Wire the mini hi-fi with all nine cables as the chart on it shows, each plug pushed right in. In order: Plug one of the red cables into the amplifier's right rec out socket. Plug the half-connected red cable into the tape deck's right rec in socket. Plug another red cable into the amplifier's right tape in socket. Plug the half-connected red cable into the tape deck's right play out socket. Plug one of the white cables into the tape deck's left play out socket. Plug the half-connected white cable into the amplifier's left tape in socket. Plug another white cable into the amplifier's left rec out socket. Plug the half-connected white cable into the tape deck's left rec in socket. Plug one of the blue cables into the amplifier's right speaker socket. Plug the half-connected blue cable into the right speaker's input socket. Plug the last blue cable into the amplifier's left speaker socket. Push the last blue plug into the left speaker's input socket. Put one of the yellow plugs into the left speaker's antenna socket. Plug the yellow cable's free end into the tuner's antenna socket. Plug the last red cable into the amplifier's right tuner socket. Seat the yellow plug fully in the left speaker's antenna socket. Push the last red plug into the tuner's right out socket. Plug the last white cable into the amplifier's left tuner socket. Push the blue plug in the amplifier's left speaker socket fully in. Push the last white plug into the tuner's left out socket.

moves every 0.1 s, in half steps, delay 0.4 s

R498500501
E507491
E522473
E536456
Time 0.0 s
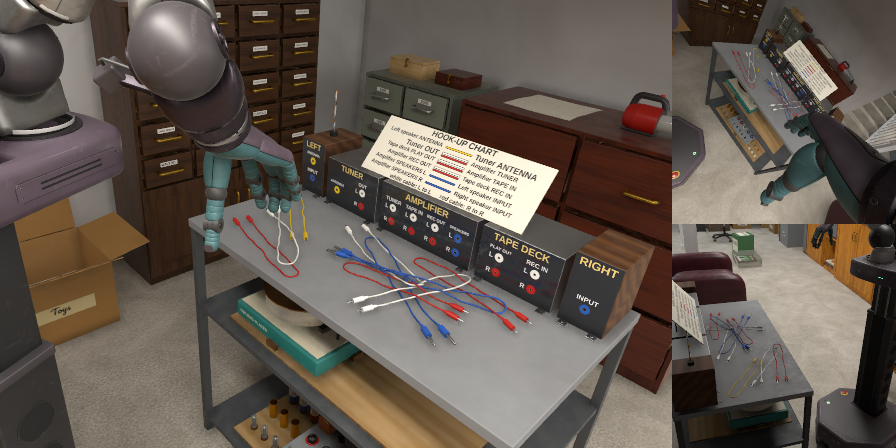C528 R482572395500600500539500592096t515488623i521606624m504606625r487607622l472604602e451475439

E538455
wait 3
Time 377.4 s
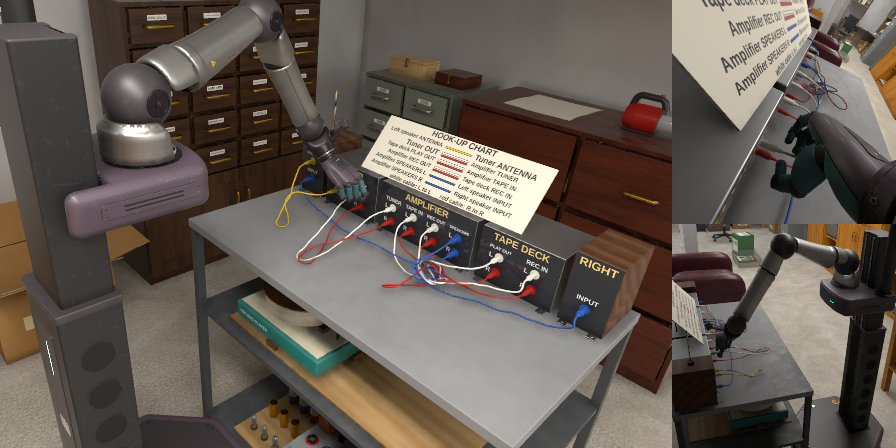C528 R527656596520596520569500428018t517524607i517570607m507543574r490541566l478540558e467537558

R403448404510500490500
R400456399511502488500
R409468407510502490500
R423478421508502491500l500499501
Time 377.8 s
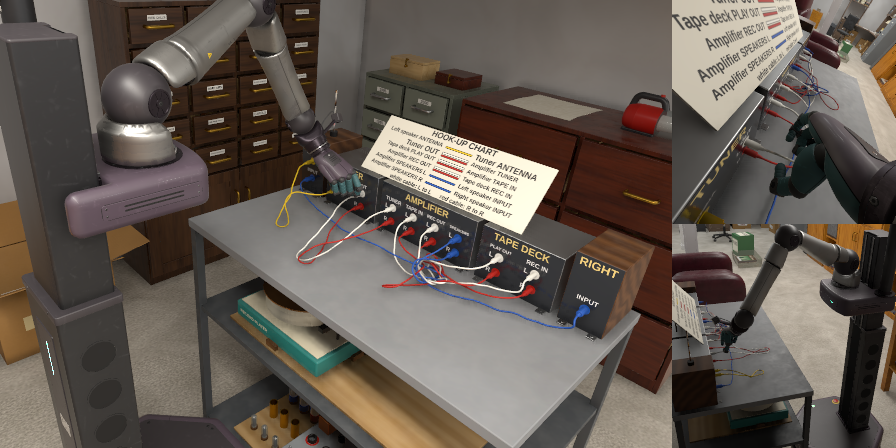C528 R520649590522595522569500428022t516521607i517573607m507543574r490541566l479540559e462529557

R445486442507500493500
R464492463
R480494478
hold
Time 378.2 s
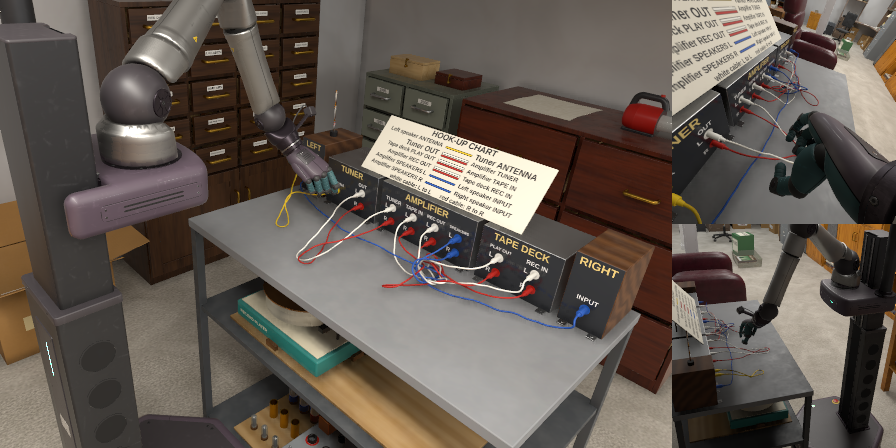C528 R507643577528592527569500428022t517522606i517573607m507543574r490541566l479540559e448516556

R497498494
hold
hold
hold
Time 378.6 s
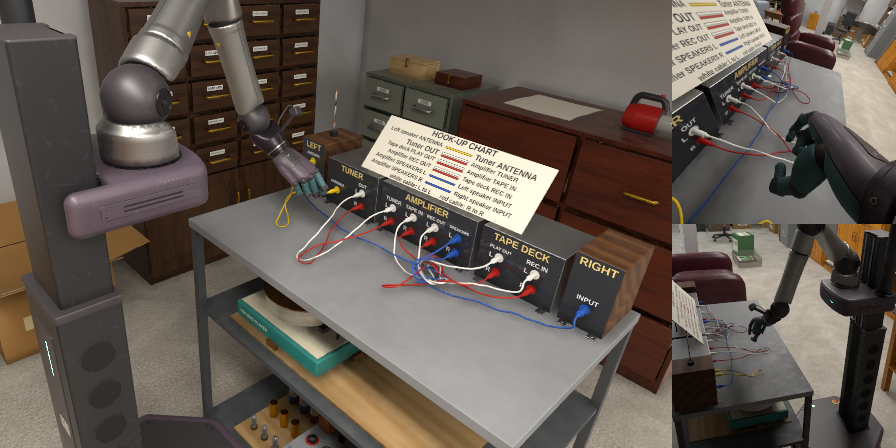C528 R499641570531591530569500428022t517522606i517573607m507543574r490541566l478539560e441512556

hold
hold
hold
hold
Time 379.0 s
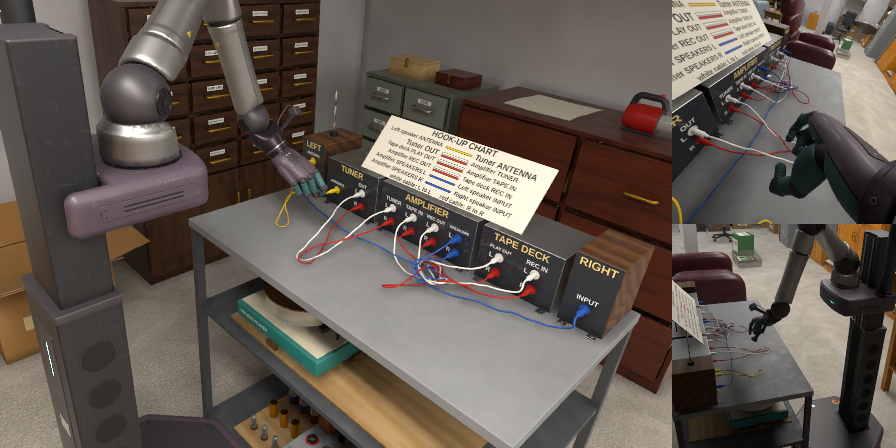C528 R499641570531591529569500428022t517522606i517573607m507543574r490541566l478539560e441512555

hold
hold
hold
hold
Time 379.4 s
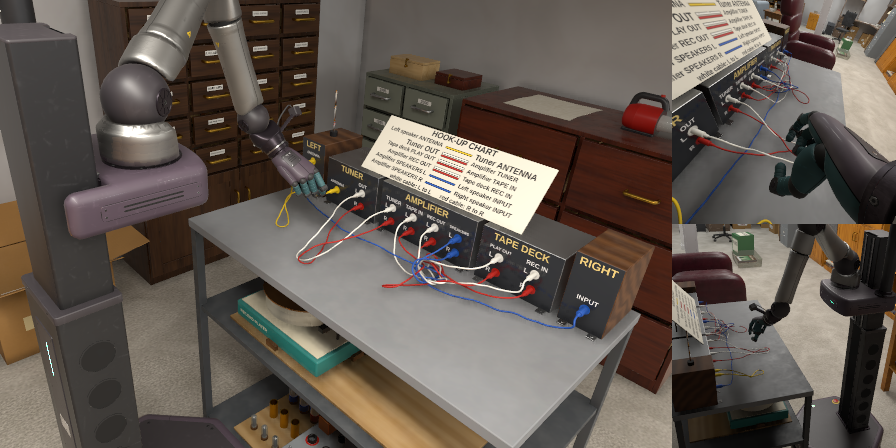C528 R499641570530591529569500428022t517522606i517573607m507543574r490541566l478539560e441512555

done
